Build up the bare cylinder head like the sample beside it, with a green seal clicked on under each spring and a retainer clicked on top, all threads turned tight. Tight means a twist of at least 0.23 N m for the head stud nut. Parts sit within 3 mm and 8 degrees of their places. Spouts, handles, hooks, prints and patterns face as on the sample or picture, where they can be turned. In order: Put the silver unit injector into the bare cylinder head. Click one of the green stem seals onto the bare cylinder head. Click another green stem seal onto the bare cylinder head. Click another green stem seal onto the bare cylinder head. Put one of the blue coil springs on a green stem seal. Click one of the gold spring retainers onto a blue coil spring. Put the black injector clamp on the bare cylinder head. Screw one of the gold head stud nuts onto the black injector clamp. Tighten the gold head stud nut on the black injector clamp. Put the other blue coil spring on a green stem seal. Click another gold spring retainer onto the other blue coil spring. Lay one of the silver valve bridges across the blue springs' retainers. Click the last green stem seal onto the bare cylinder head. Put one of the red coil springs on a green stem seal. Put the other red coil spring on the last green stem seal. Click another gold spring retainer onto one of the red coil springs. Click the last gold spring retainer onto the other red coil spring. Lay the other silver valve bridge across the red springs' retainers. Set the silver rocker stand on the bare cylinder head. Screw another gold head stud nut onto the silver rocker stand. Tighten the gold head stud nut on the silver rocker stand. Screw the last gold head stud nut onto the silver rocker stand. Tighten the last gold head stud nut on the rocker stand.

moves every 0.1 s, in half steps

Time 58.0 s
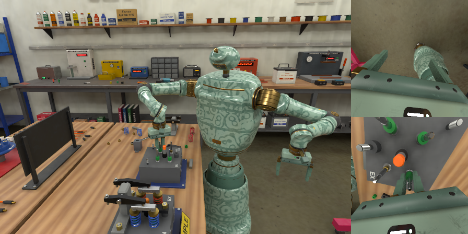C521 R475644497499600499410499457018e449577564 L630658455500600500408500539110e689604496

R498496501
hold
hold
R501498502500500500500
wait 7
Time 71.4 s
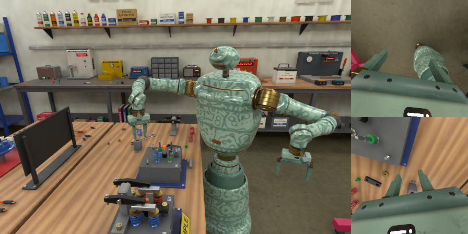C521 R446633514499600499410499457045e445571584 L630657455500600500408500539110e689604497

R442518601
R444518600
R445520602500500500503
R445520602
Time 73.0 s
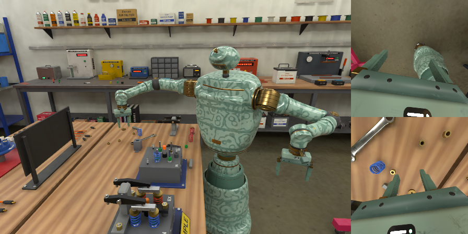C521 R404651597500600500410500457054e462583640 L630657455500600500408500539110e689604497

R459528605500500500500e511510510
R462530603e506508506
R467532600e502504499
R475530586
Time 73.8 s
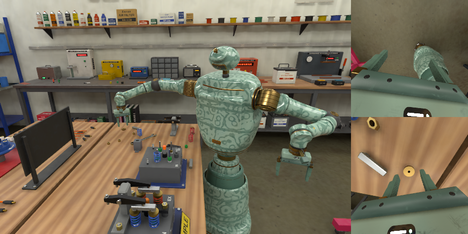C521 R394662628500600500410500456054e463585640 L630657455500600500408500539110e689604496

R501506502
hold
hold
hold
R500514500500502500493
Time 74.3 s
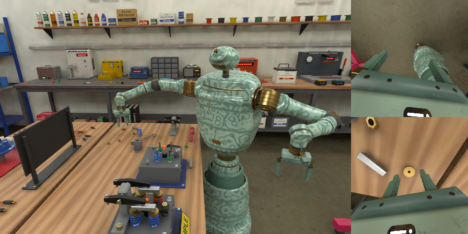C521 R394663628500600500410500457054e463585640 L630657455500600500408500539110e689604496

R501530502500502500489
R501532502
R501524502501500502500
R500514500
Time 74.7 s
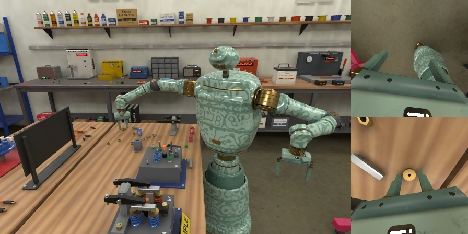C521 R394669629500600500410500457043e461585638 L630657455500600500408500539110e689604496

hold
hold
R503498501500500500460
R503498501500500500460
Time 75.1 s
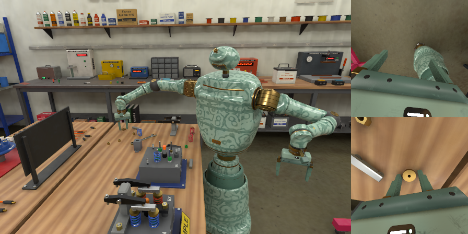C521 R394669629499600500410500457043e461585638 L630657455500600500408500539110e689604496

R500498500500500500462
hold
R500500500
hold
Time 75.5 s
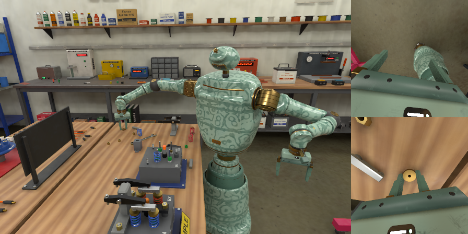C521 R395669629499600500410500457033e461585638 L630657455500600500408500539110e689604496

hold
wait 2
R505484490
R513468476
R526456451
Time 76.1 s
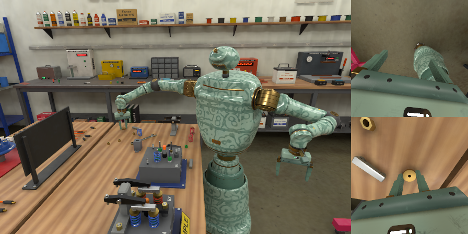C521 R396666626499600500410500457033e463585640 L630657455500600500408500539110e689604496

R539454429
R546454414
R549456407
R551460403
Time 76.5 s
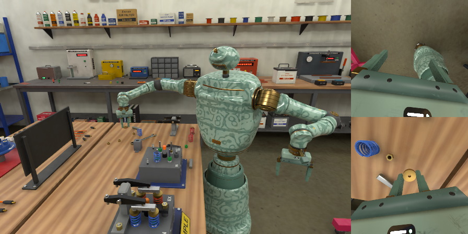C521 R404657609499600500410499457033e466584644 L630657455500600500408500539110e689604496

R553462402
R553464402
R552464400
R552466400
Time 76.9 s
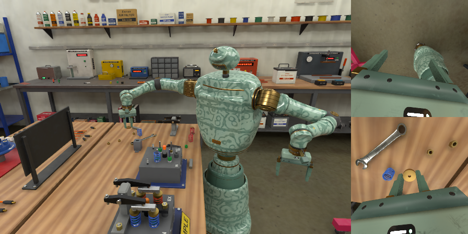C521 R415650589499600500410499457033e464583642 L630657455500600500408500539110e689604496

R553468399
R552470400
R552470400
R552470400
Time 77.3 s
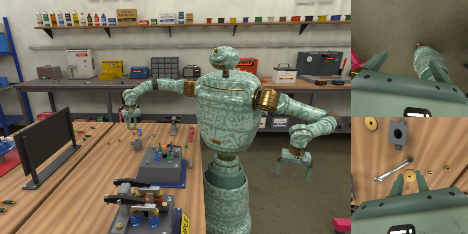C521 R425643568499600500410499457033e457581633 L630657455500600500408500539110e689604496

R553470399e460482435
R553472399e463476429
R552470400
R554474401
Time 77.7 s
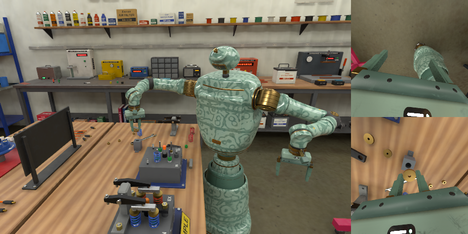C521 R436637547499600501409499458033e450577618 L630657455500600500408500539110e689604496

R553474399499498498500
R552476400
R552476400499500498500
R552476400
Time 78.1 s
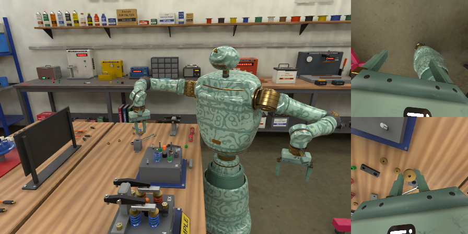C521 R447632526499600501410500457033e445574599 L630657455500600500408500539110e689604496

R553476399
R553480399
R552482398
R552484398
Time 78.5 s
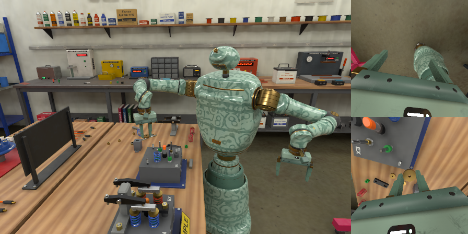C521 R456629508499600501410500457033e446571576 L630657455501600500408500539110e689604496

R553484399
R553488399
R550492401
R542498418499500498500
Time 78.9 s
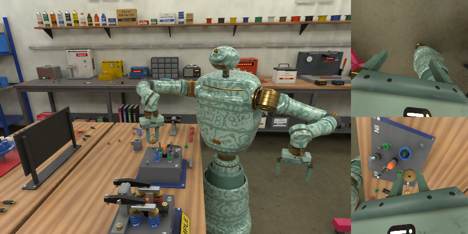C521 R469626484499600501410500457033e454570554 L630657455501600500408500539110e689604496

R531502439
R515506467
R504510488
R499510498
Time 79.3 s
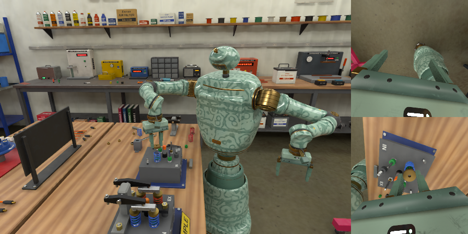C521 R473627475500600500410500457033e458571546 L630658455500600500408500539110e689604496

R498506501
hold
hold
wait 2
R502498503499500503500
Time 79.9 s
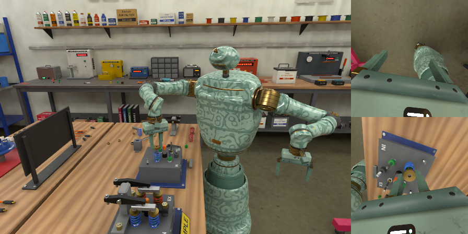C521 R473628475500600500410500457033e458571546 L630658455500600500408500539110e689604496

R503498505
R502500503499500503500
R501502502
R501504502
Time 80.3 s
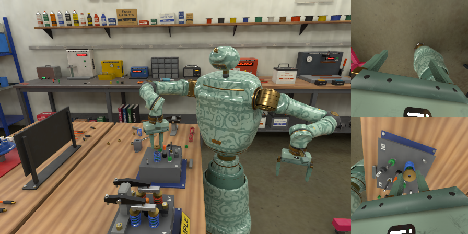C521 R473628476498600500410498457033e458571547 L630657455500600500408500539110e689604496

R501506502
R500508500
R500510500
R500514500
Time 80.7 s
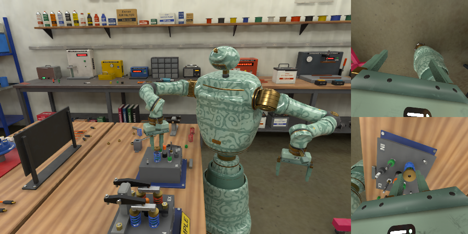C521 R473630475498600500410498457033e458572547 L630657455500600500408500539110e689604496

R501516502
R501518502
R501518502
R498516501
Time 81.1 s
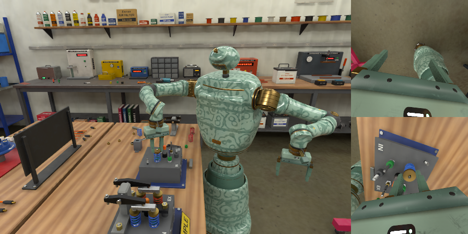C521 R473634476498600500410498457033e458574547 L630658455500600500408500539110e689604496

R498514501
R498518501
R498522501
hold
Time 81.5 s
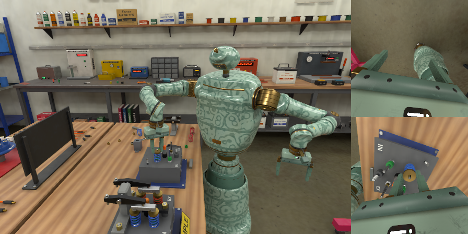C521 R473634476498600499410498457033e457575547 L630657455500600500408500539110e689604496

hold
hold
hold
R498510501
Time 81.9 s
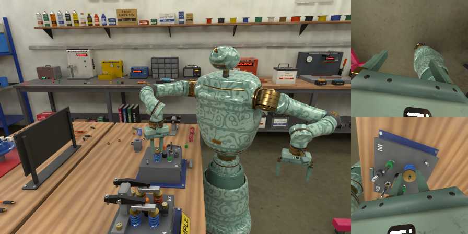C521 R473635476498600499410498457033e457575547 L630658455500600500408500539110e689604496

R498502501502500499510
R498500501502500499508
hold
hold
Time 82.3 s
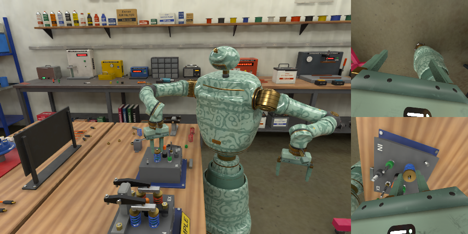C521 R473634476498600500410499457033e458575546 L630658455500600500408500539110e689604496

hold
hold
R501496502
R501482502
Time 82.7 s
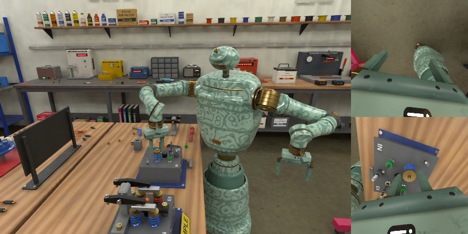C521 R473634476498600500410499457041e457575547 L630657455500600500408500539110e689604496

R501472502
R501476502
hold
hold
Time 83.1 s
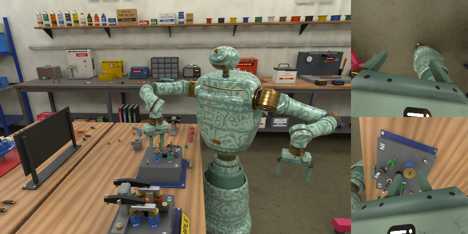C521 R473630476498600500410499457041e458572547 L630657455500600500408500539110e689604496

R500500500500500500472
hold
hold
hold
R500502500
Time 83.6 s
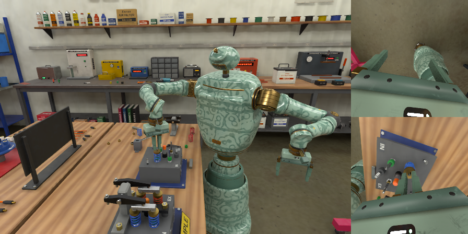C521 R473631476498600500410499457013e458572547 L630657455500600500408500539110e689604496

R500508500
R500514500
R500518500
R501518502
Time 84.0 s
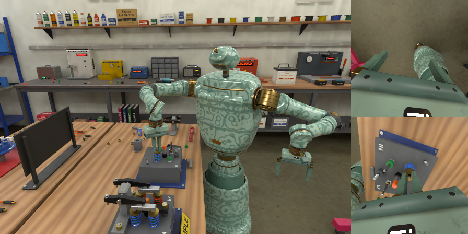C521 R473633476498600500410498457013e458574547 L630657455500600500408500539110e689604496

R501518502
R501524502
hold
hold
R499530503
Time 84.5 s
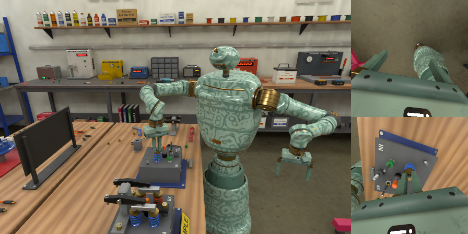C521 R473633476498600499410498457013e458574547 L630658455500600500408500539110e689604496

R498534501
R498534501
hold
hold
R499528503 L499496498500498500500e510454489
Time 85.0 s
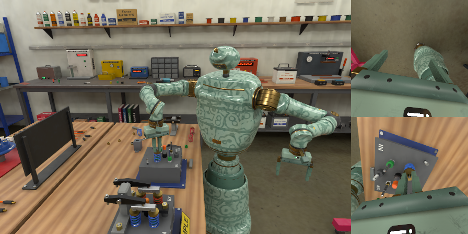C521 R473633476498600499410498457012e458574547 L630657455500600500408500539110e689604496

R499514503500500500500e504488502 L499482498e518368463
R501494502e511464503 L497466499498500501500e511316444
R501470502e515448502 L494452501499502503500e496320444
R501446502e518436503 L498444504e487344456
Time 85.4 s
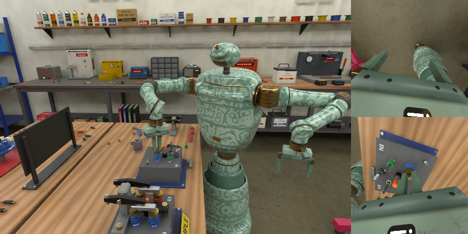C521 R473631476498600500410498457013e460567547 L630651455500600499407500538110e690573488

R501442502e518436503 L500444504e483370464
R500448500e517442501 L501450502e482390471
R500458500e516450500 L500458500e481406472
R500470500e516456500 L501468502502500499500e480416470
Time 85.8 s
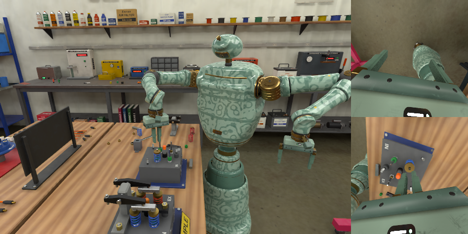C521 R473621476498600499410498457013e463555548 L630641455500600499408500538110e687549481

R500486500500500500500e511472498 Le478436471
hold
R500504500
hold
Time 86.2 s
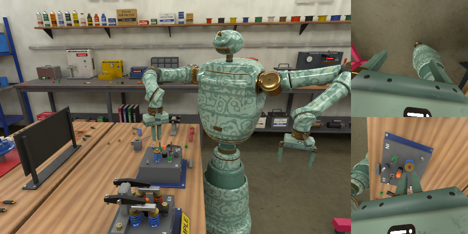C521 R473618476498600500410498457013e465552547 L630638455500600500408500538110e684541477

hold
R509492534500498500500
R515492566500494500506
R519494592500484500500
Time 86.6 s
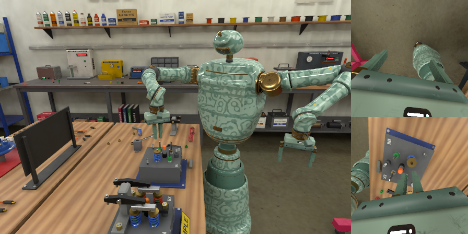C521 R475618482498600499410498456019e461550553 L630638454500600500408500538110e684541477

R523500603500474500506 L499498503
R525510606502470499500
R525518606502470499505
R524528605502470499500
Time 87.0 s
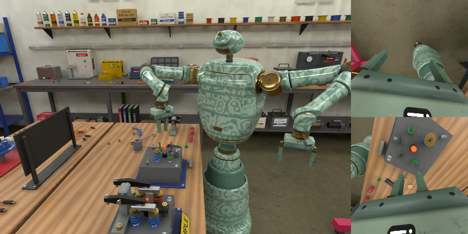C521 R480619503498600499421498439030e453549569 L630638455500600500408500538110e684541477

R524536605502470499505
R522544601502470499500
R522550597502470499506
R521558592503470501500
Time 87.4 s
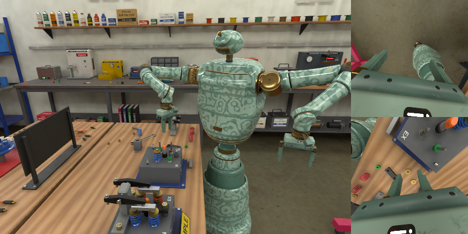C521 R484628524499600499436499424041e449553584 L630638455500600500408500538110e684541477

R521562588501470502505
R521568584500470500500
R518570580502472499505
R515574575502474499500
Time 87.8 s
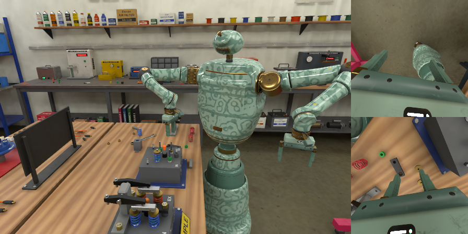C521 R489642541499600499453499412051e448560595 L630638455500600500408500538110e684541477

R515574566502478499500
R512562551500486500500
R509546534
R504528518
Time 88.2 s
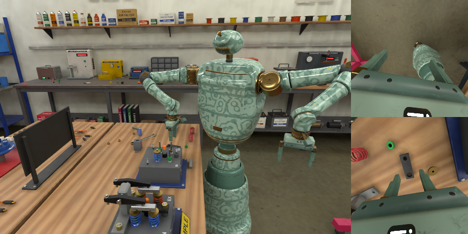C521 R491655552500600499464499407051e449567601 L630638455500600500408500538110e684541477

R501516509
R499508503
R500506500
hold
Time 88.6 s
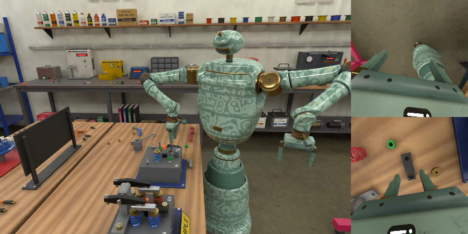C521 R492658554500600500463500407051e449568601 L630638455500600500408500538110e684541477

R500500500
hold
hold
R500526500500500500493e500506484
R502550499502500499489e500522474
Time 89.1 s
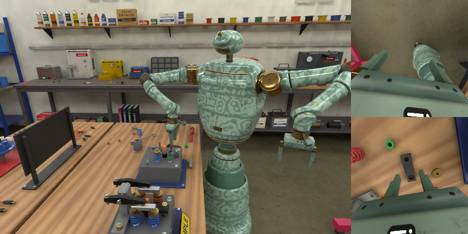C521 R492661553500600500463500407039e449569600 L630638455500600500408500538110e684541477

R504556500
R504544500
R503524501
hold
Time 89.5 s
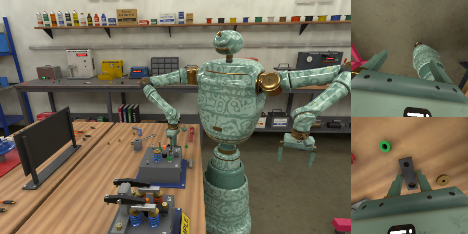C521 R492669553500600500464500407040e449574596 L630638455500600500408500538110e684541477

hold
R500500500500500500461
hold
hold
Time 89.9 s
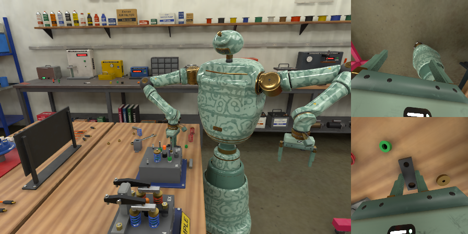C521 R492669553500600500464500407029e449574596 L630638455500600500408500538110e684541477

hold
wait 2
R500482496
R500460488
R499436472500496500500
